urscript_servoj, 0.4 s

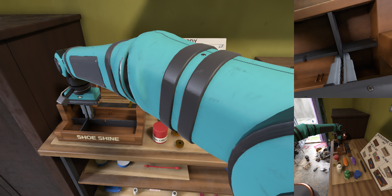R joints -64 25 78 -1 76 46, 434 756 856, 2 1 -100, -31 95 0, 5. Camera 98 366 1245, 77 32 -55, 38 -92 -1
servoj([-1.1172, 0.4340, 1.3572, -0.0171, 1.3311, 0.8103])
rq_move(244)

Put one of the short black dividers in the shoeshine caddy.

servoj([-1.1168, 0.4337, 1.3646, -0.0184, 1.3216, 0.8101])
rq_move(212)
